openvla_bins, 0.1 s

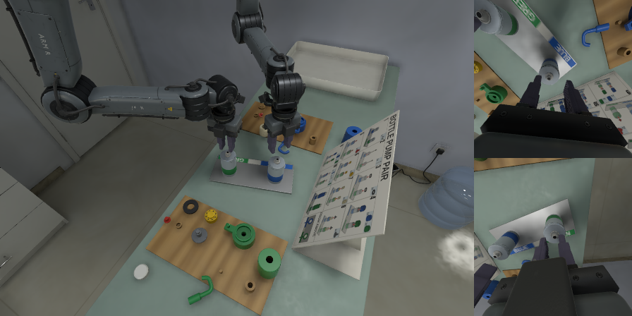R -33 -40 792, 4 65 76, -92 -27 28, 23. L 135 -40 765, 4 66 75, 92 -32 23, 45. Base. Camera 724, -4 -65 -76

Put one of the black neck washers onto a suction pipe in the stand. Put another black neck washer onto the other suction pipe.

130 131 116 129 128 128 172 134 117 141 128 133 137 197 128 128 128
